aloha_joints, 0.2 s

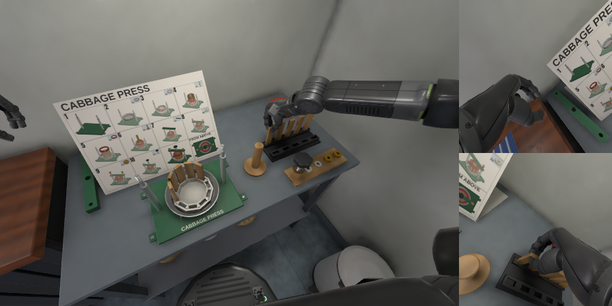R joints 102 52 -116 98 67 -40 43, 553 -243 105, 0 0 -100, 96 28 0, 4, tips 15 38 124, 23 56 125, 7 57 125, -10 40 63, -21 39 57. L joints 108 79 -93 99 79 -68 26, 491 448 257, 0 0 -100, -100 -7 0, 29, tips 15 -25 124, 23 -69 125, 6 -69 125, -10 -40 66, -21 -39 60. Torso joints 292. Base. Head -9 49. Camera 88 -11 577, 62 -10 -78, -16 -99 1
[1.879, 1.381, -1.625, 1.736, 1.377, -1.182, 0.462, 0.30, 0.015, -0.025, 0.124, 0.023, -0.069, 0.125, 0.006, -0.069, 0.125, -0.010, -0.040, 0.066, -0.021, -0.039, 0.060, 1.779, 0.910, -2.028, 1.710, 1.174, -0.700, 0.758, 0.04, 0.015, 0.038, 0.124, 0.023, 0.056, 0.125, 0.007, 0.057, 0.125, -0.010, 0.040, 0.063, -0.021, 0.039, 0.057, 0.292, 0.000, 0.000, 0.000, -0.159, 0.855]

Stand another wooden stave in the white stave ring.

[1.879, 1.381, -1.625, 1.736, 1.377, -1.183, 0.462, 0.30, 0.015, -0.025, 0.124, 0.023, -0.069, 0.125, 0.006, -0.069, 0.125, -0.010, -0.040, 0.066, -0.021, -0.039, 0.060, 1.778, 0.910, -2.028, 1.710, 1.174, -0.699, 0.758, 0.00, 0.018, 0.057, 0.116, 0.022, 0.046, 0.121, 0.006, 0.049, 0.121, -0.010, 0.041, 0.061, -0.020, 0.040, 0.055, 0.292, 0.000, 0.000, 0.000, -0.160, 0.855]
